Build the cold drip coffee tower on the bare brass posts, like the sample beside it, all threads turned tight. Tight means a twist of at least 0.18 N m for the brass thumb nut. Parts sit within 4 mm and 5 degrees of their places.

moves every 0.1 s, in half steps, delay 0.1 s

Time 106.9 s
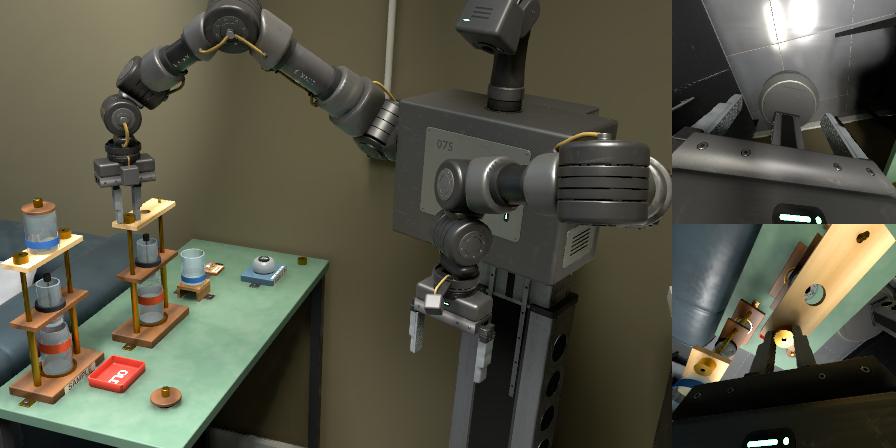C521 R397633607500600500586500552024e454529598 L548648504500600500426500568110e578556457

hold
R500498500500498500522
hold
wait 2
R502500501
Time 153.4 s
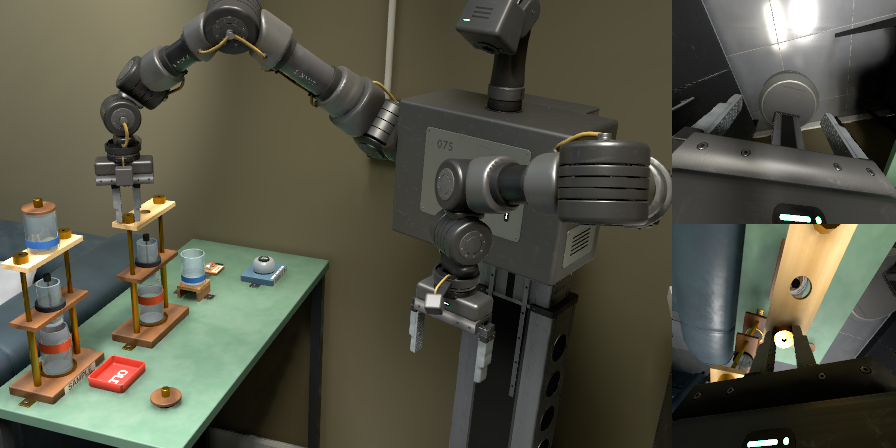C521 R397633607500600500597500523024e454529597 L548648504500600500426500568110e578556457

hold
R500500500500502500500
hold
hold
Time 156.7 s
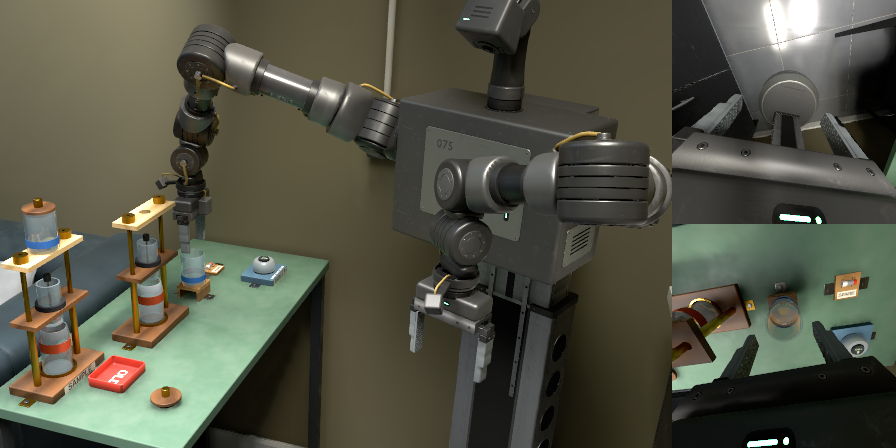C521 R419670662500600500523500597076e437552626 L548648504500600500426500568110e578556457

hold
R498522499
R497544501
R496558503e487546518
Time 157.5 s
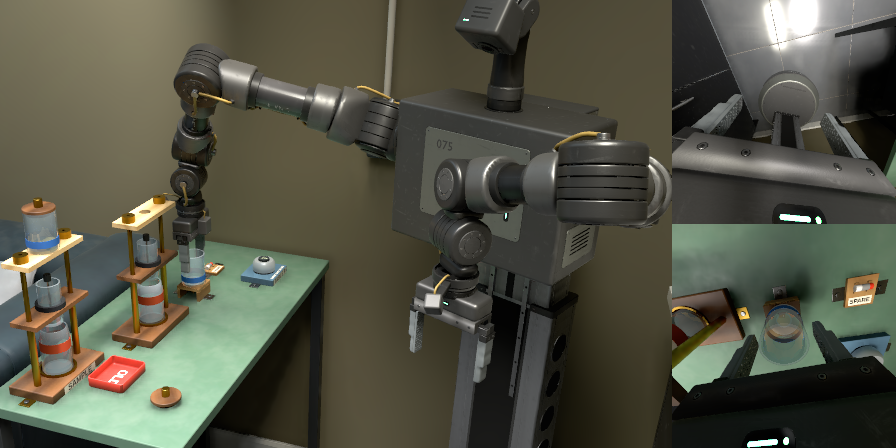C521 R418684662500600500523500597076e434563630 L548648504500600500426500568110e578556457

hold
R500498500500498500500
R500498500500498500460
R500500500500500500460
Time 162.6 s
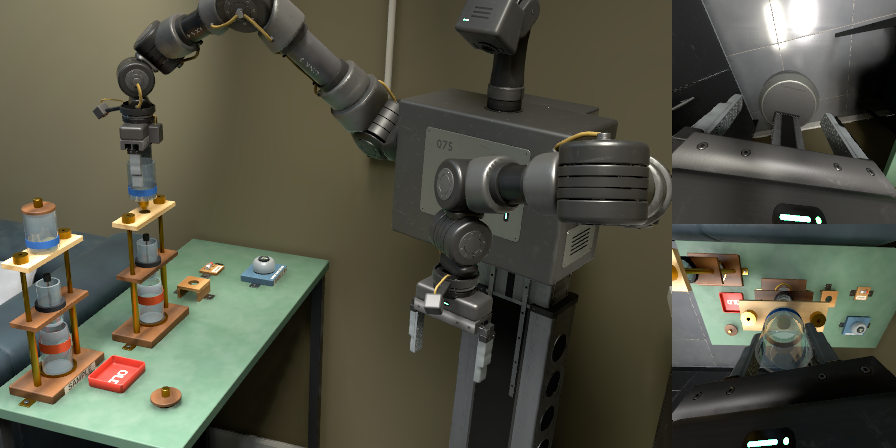C521 R402617622500600500504500600057e460520602 L548648504500600500426500568110e578556457

R500510500
R500510500
R500510500
R502510501
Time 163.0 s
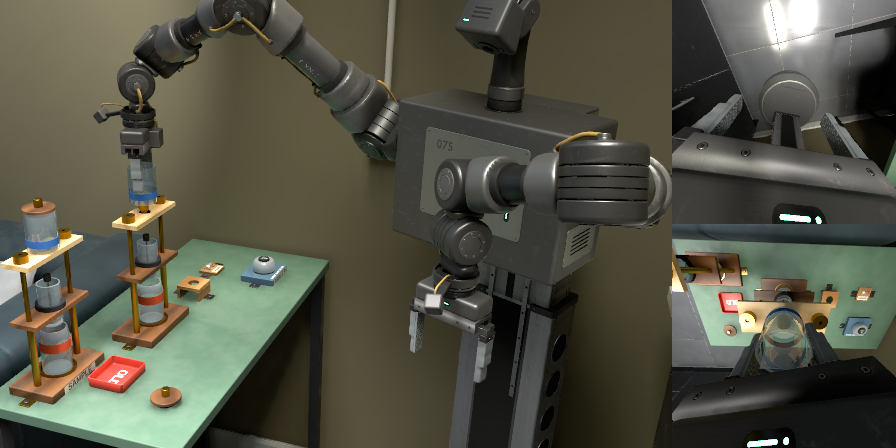C521 R402620622500600500504500600057e459521602 L548648504500600500426500568110e578556457

R502510501
R502510501
R500510500
R500510500
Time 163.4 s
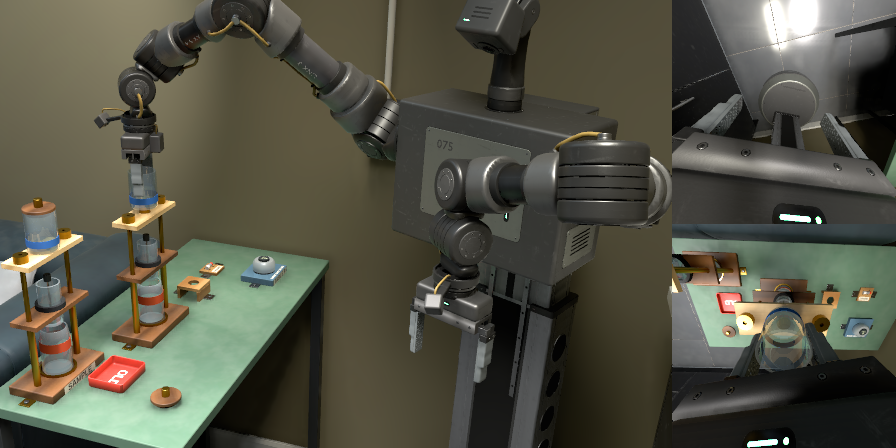C521 R402622622500600500504500600057e458523601 L548648504500600500426500568110e578556457

R500508500
R502508501
R502510501
R500510500
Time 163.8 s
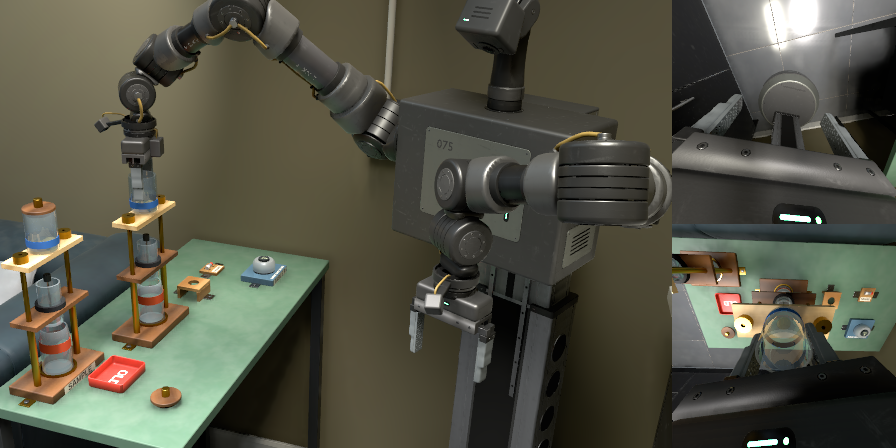C521 R402625622500600500504500600057e457524601 L548648504500600500426500568110e578556457

hold
hold
R500498500
hold
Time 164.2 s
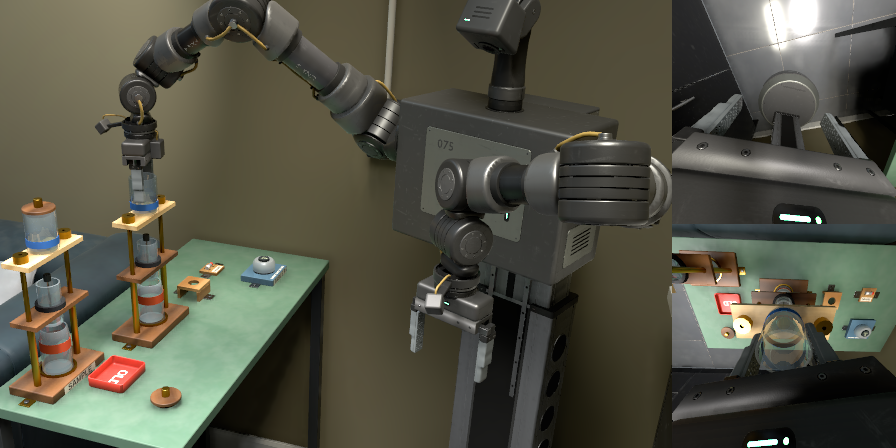C521 R402625622500600500504500600057e456524601 L548648504500600500426500568110e578556457

hold
hold
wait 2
R500500500500500500519
hold
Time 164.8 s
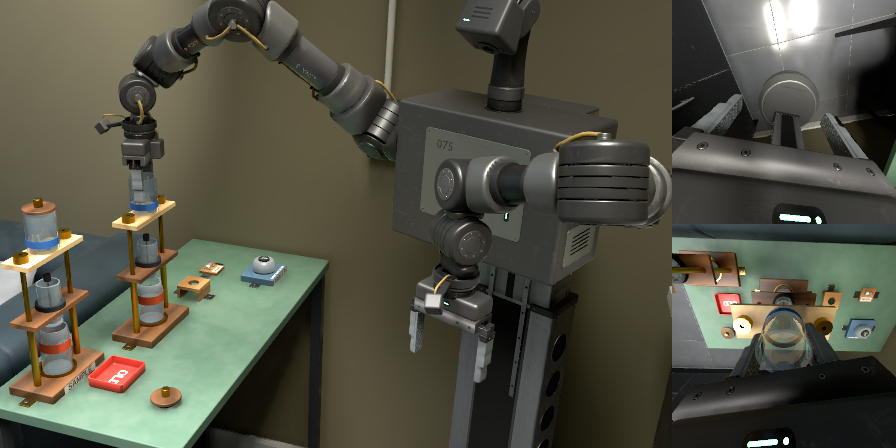C521 R402625622500600500504500600057e457524601 L548648504500600500426500568110e578556457

hold
hold
R500488500
R500466500
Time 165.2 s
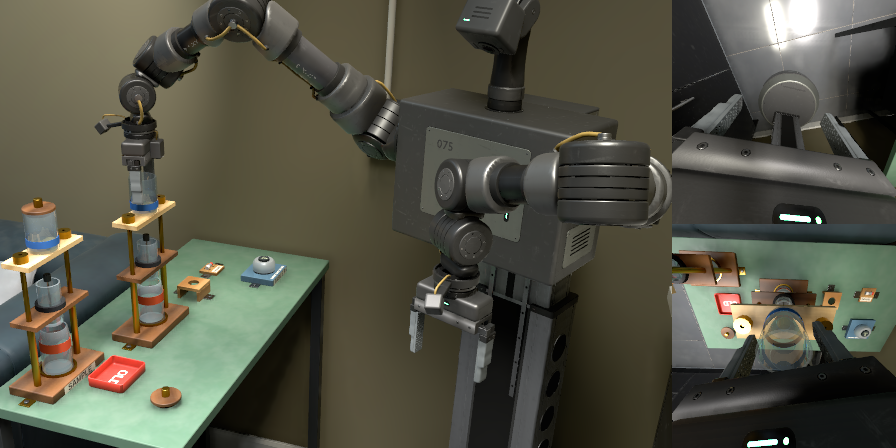C521 R402625622500600500504500600076e457524601 L548648504500600500426500568110e578556457

R501438498
R504414497
R516416486
R539438463
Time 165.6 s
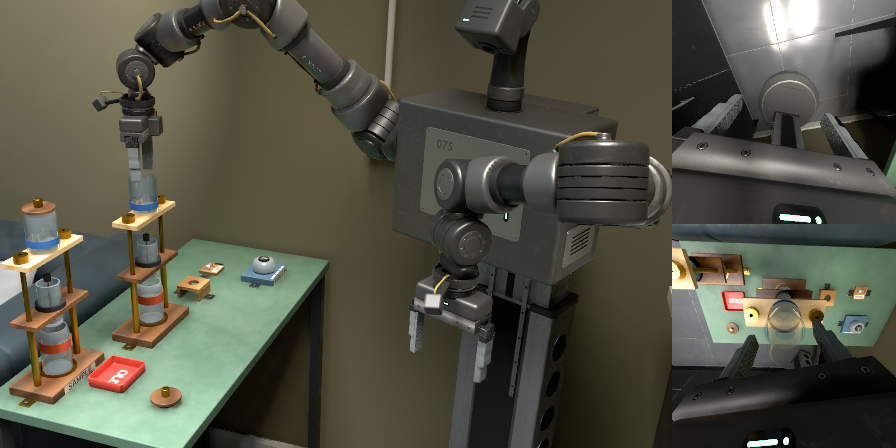C521 R402611621500600500504500600076e462518602 L548648504500600500426500568110e578556457

R552476441
R555514427
R550542422500498500500e530502441
R542558425
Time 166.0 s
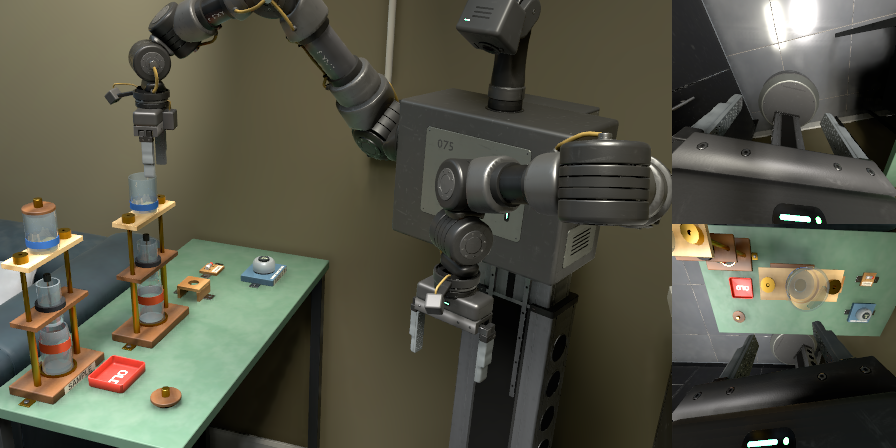C521 R413608609500600500504500600076e472513594 L548648504500600500426500568110e578556457

R536564429498498499460
R533568429498496499500
R528570431500496500500
R521572432e497554429
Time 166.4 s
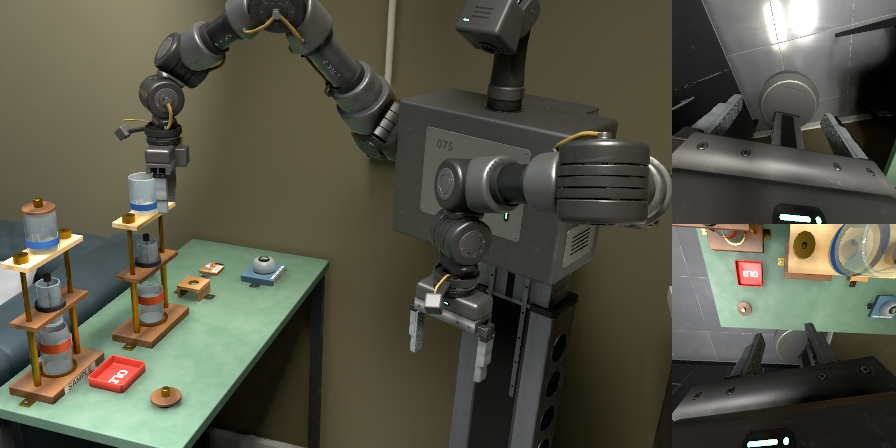C521 R421622593500600500502500600049e475517581 L548648504500600500426500568110e578556457

R518576433500498500500e497572418
R515578434e497574425
R510578436498498499500e498576432
R509580437498496499500
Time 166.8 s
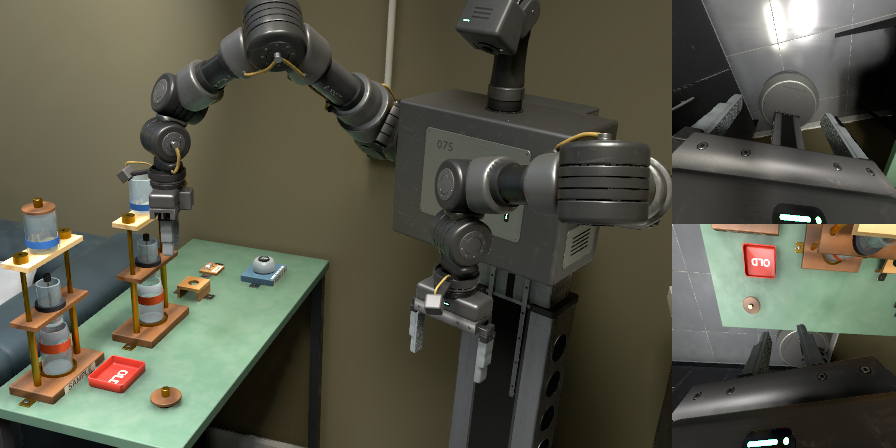C521 R425639578500600500500500600036e475531565 L548648504500600500426500568110e578556457

R505582440
R503584441499498502500
R499584444499498502500e499580457
R498586445e497584462
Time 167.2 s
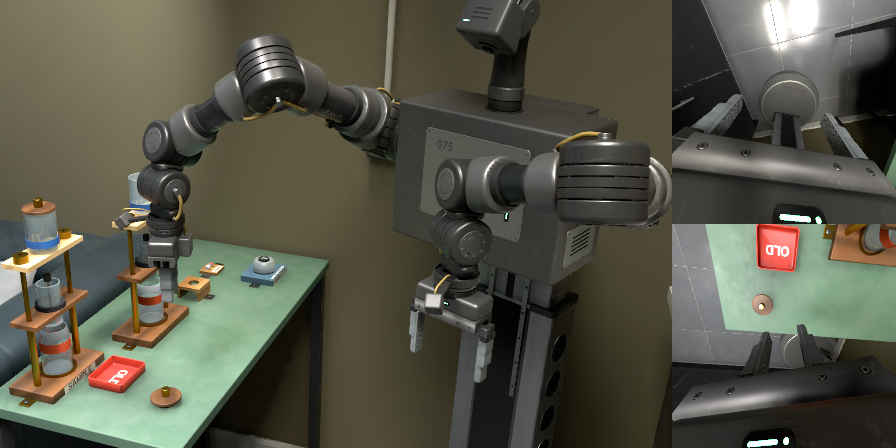C521 R426657565500600500498500600036e474546555 L548648504500600500426500568110e578556457

R497588449499498502500e494580472
R494590454499496502500e495590475
R494586463
R496580473
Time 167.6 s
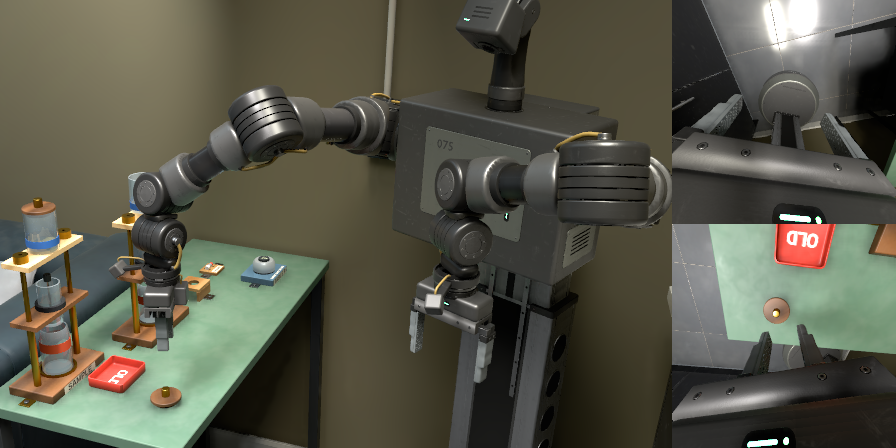C521 R425677555500600500496500600036e473565548 L548648504500600500426500568110e578556457

R496566485
R499550493
R499530497e498534499
R500512500
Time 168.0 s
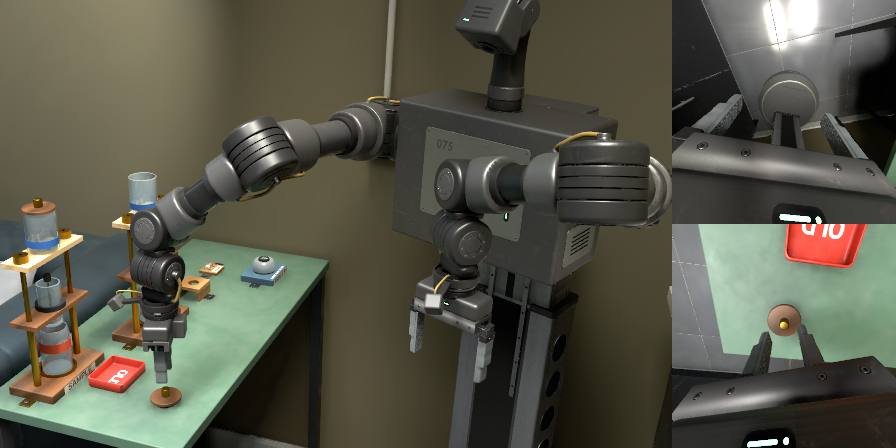C521 R424690551500600500496500600036e471577547 L548648504500600500426500568110e578556457

R500502500500500500500
hold
hold
R502520501
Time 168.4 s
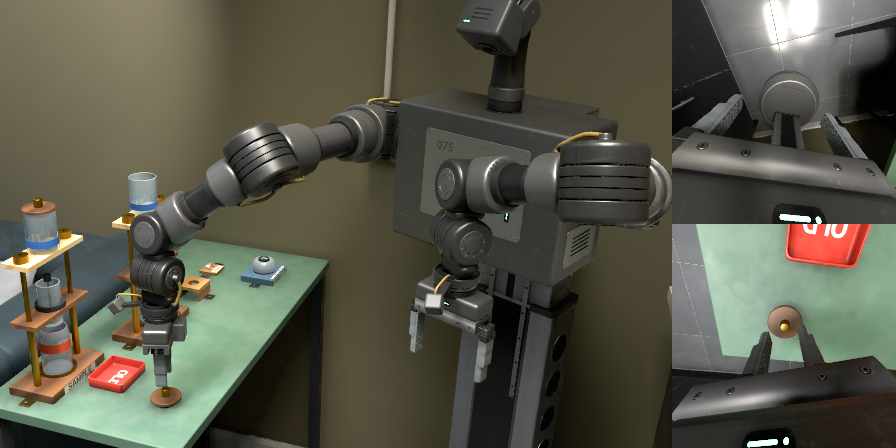C521 R424691551500600500496500600036e471580547 L548648504500600500426500568110e579556457

R502540501
R501544503e497542501
R499534502e504542497
R500520500
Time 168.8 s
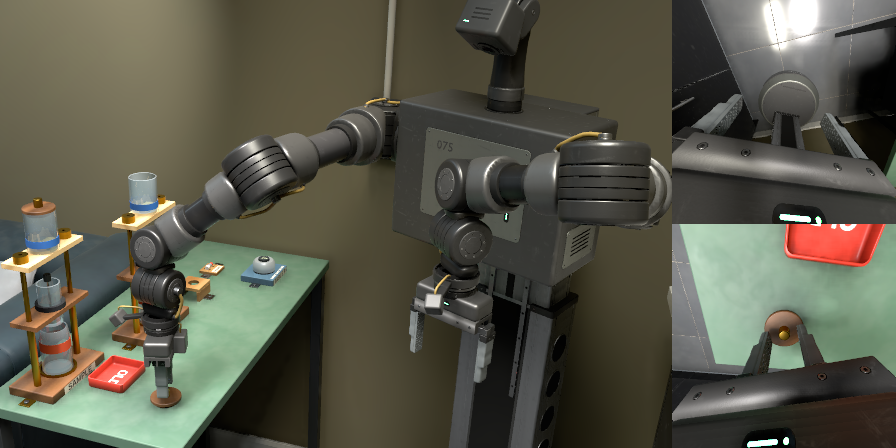C521 R424698552500600500496500600036e470585547 L548648504500600500426500568110e579556457

hold
hold
R502498501500500500464
hold
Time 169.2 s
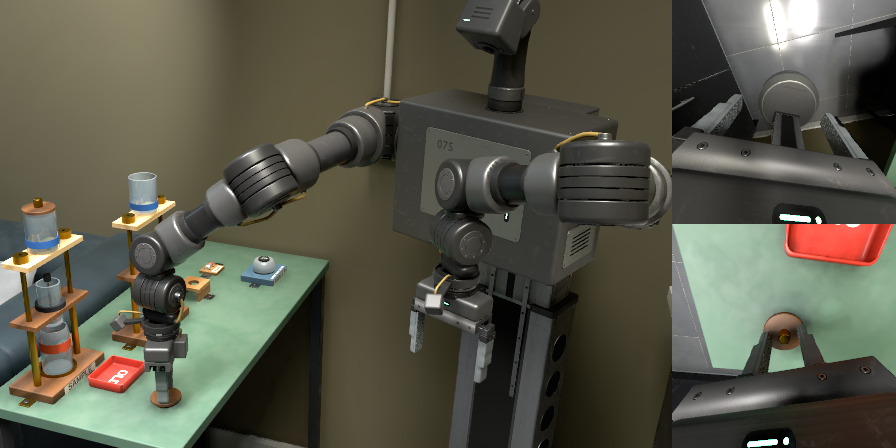C521 R424700552500600500496500600036e471589547 L548648504500600500426500568110e578556457

R500500500
hold
hold
hold
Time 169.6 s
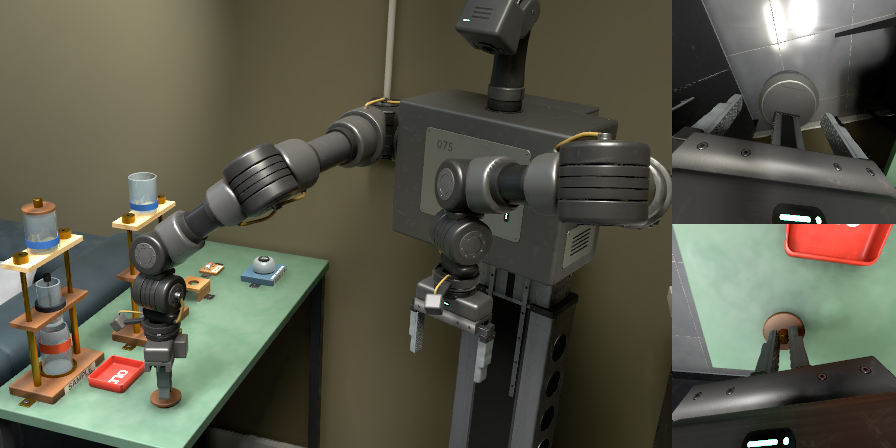C521 R425700552500600500496500600014e471589547 L548648504500600500426500568110e578556457

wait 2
R499474502
R498446504
R495418513
R495404524
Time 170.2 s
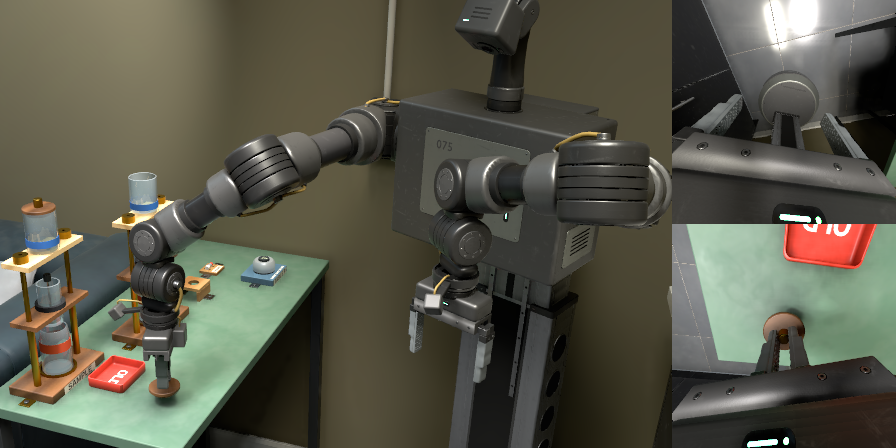C521 R424692552500600500496500600014e472585546 L548648504500600500426500568110e578556457

R490396533500502500500
R488398541
R486400546501502498500
R484402550501502498500
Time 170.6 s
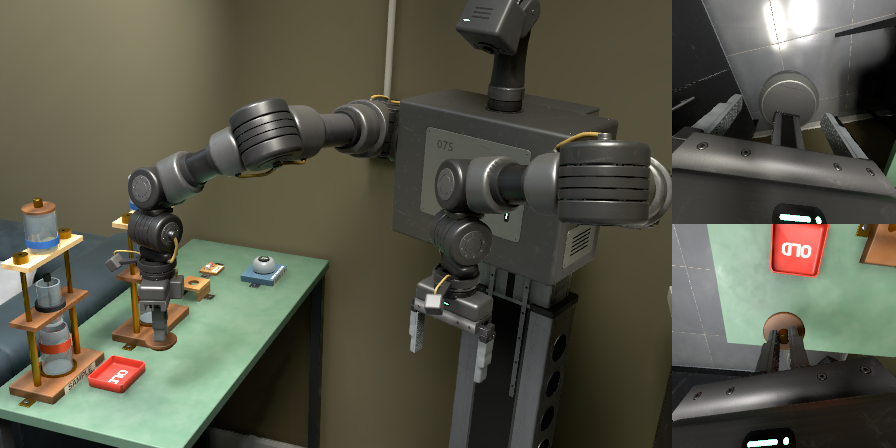C521 R422670560499600500497500600014e473569547 L548648504500600500426500568110e578556457

R485404553500502500500
R484406555500502500500e490430533
R483408556501504498500
R481410560
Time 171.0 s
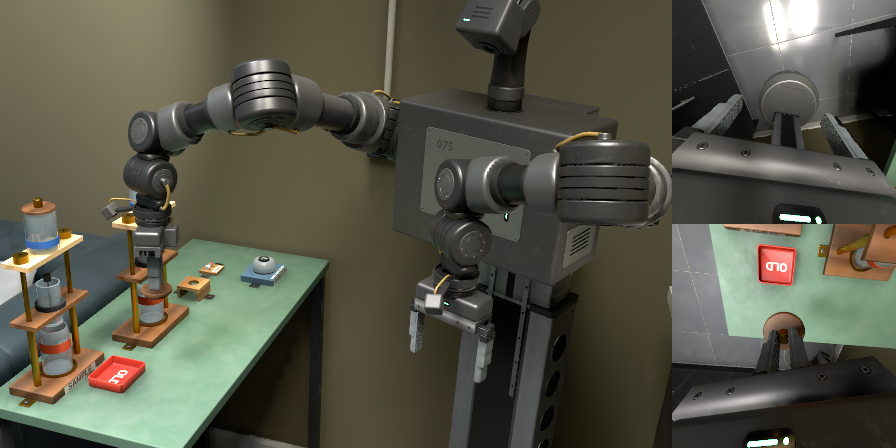C521 R418649571500600500499500600014e472554552 L548648504500600500426500568110e578556457

R480412562500502500500
R480412562500502500500
R481412564
R480416566500502500500
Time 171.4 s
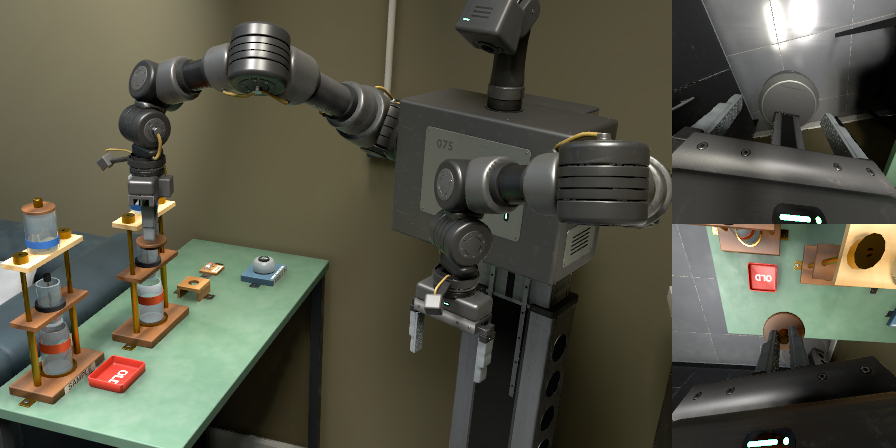C521 R414630585500600500500500600014e469541562 L548648504500600500426500568110e578556457

R478416570500504500500
R477418572
R476422575
R476426580500502500500e490448582
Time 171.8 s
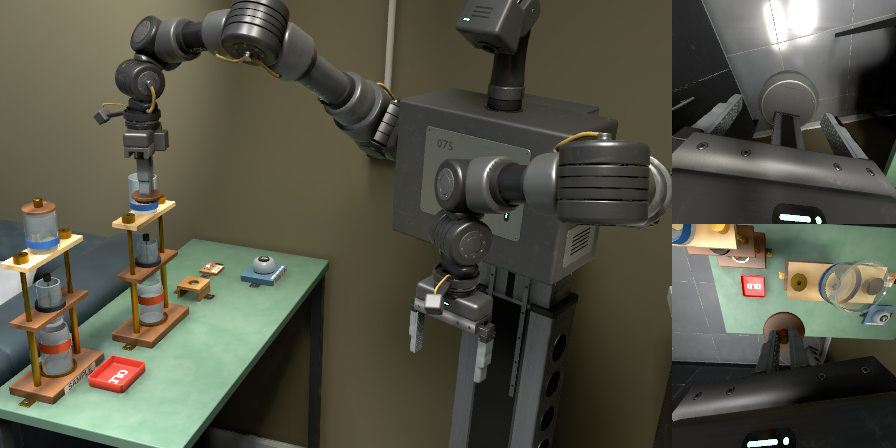C521 R409612600500600500502500600014e466531574 L548648504500600500426500568110e578556457

R474438583e490450591
R473454585500502500500e485468584
R477490572
R484528550
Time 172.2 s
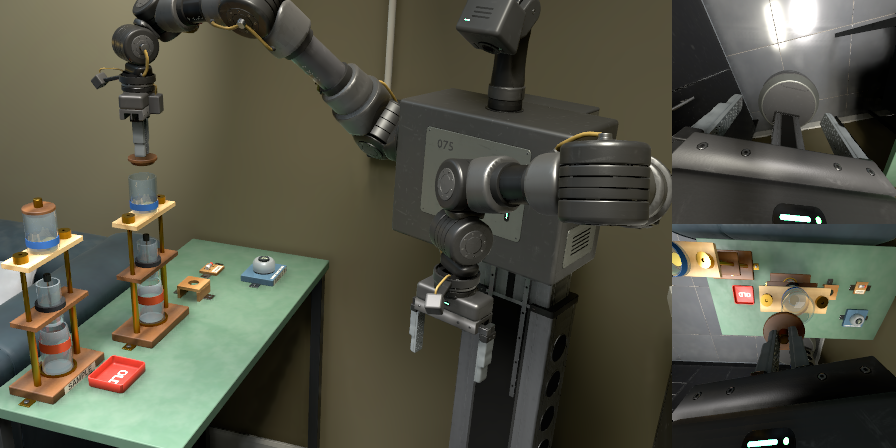C521 R403600618500600499504501600014e463521592 L548648504500600500426500568110e578556457

R490542524
R495536506
R501518498
hold
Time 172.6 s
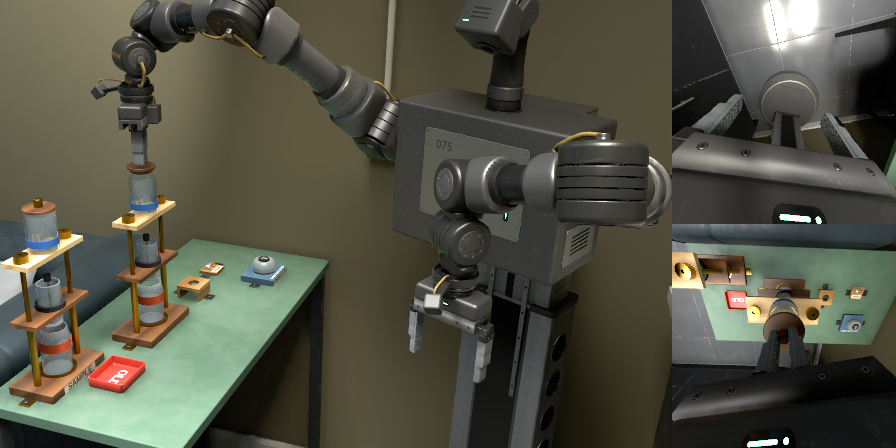C521 R401608622500600500504500600014e458525595 L548648504500600500426500568110e578556457

hold
R502500501
hold
R498504499
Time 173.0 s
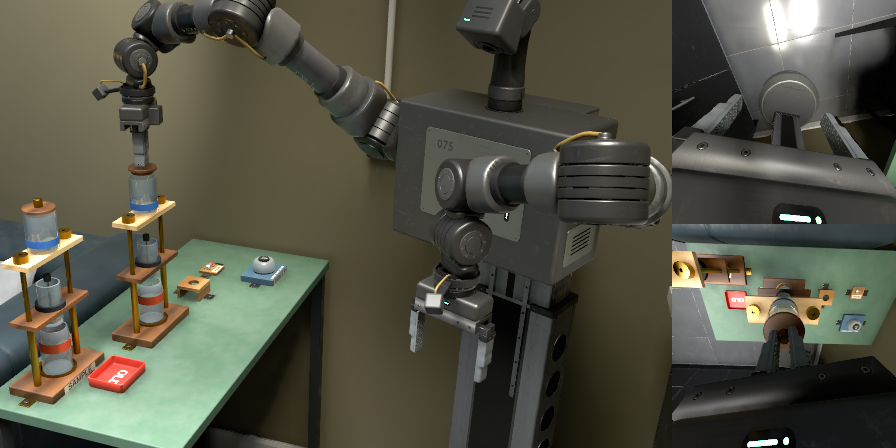C521 R402608622500600499504501600014e458526594 L548648504500600500426500568110e578556457

R500506500
R500508500
R500508500
R500508500
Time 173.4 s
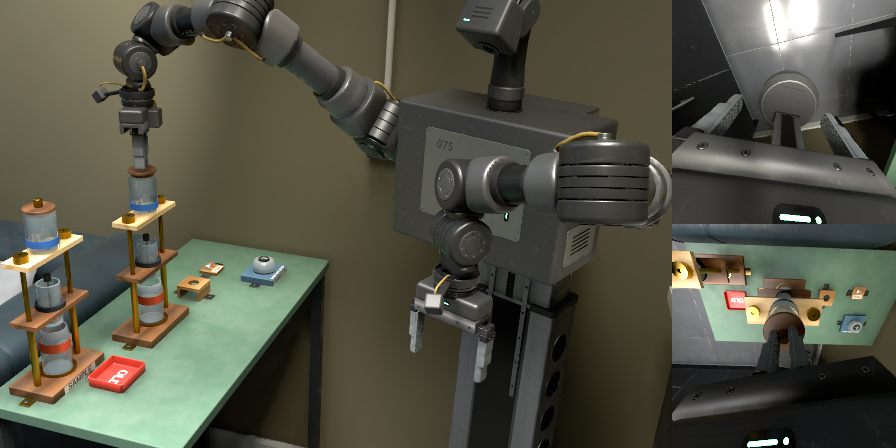C521 R402609622500600499504501600014e458526594 L548648504500600500426500568110e578556457

R501508498
R501508498
R500508500
R502508501
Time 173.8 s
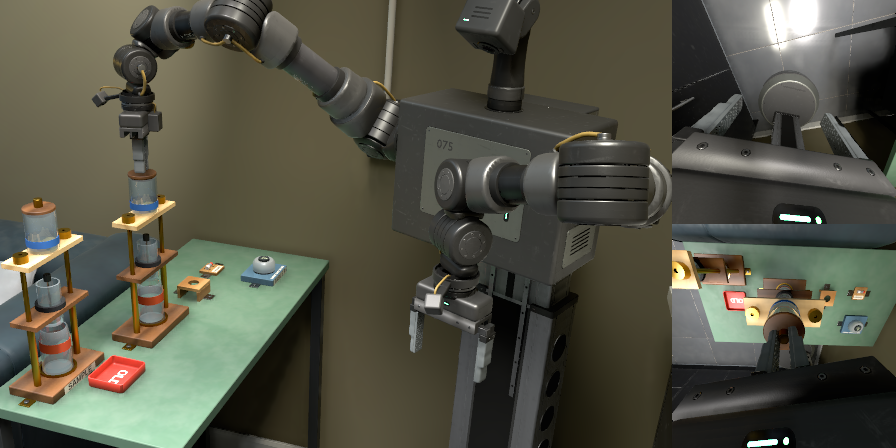C521 R401611622500600499504501600014e457527593 L548648504500600500426500568110e578556457

R502508501
hold
R500500500
hold
